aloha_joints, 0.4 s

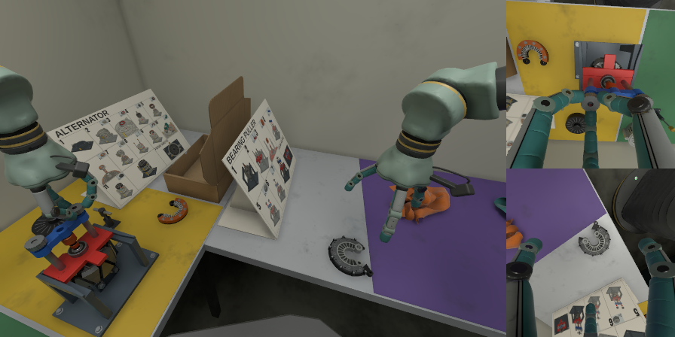R joints -24 134 16 119 -78 70 107, 392 -345 1027, 0 0 -100, 0 100 0, 142, tips 0 -82 147, 71 41 147, -71 41 147. L joints 121 53 -111 105 -106 109 -160, 462 304 1054, 0 0 -100, -99 -12 0, 22, tips 0 19 146, 17 -9 146, -16 -9 146. Torso joints 343. Base. Camera 110 -14 1390, 78 -12 -62, -15 -99 0
[2.114, 0.933, -1.935, 1.830, -1.858, 1.904, -2.798, 0.16, 0.000, 0.019, 0.146, 0.017, -0.009, 0.146, -0.016, -0.009, 0.146, -0.426, 2.347, 0.272, 2.084, -1.361, 1.216, 1.875, 1.00, 0.000, -0.082, 0.147, 0.071, 0.041, 0.147, -0.071, 0.041, 0.147, 0.343, 0.000, 0.000, 0.000]

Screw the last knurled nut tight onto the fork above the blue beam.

[2.104, 0.934, -1.924, 1.831, -1.866, 1.910, -2.673, 0.19, 0.000, 0.023, 0.146, 0.020, -0.010, 0.147, -0.019, -0.010, 0.146, -0.426, 2.347, 0.272, 2.084, -1.361, 1.216, 1.875, 1.00, 0.000, -0.082, 0.147, 0.071, 0.041, 0.147, -0.071, 0.041, 0.147, 0.343, 0.000, 0.000, 0.000]
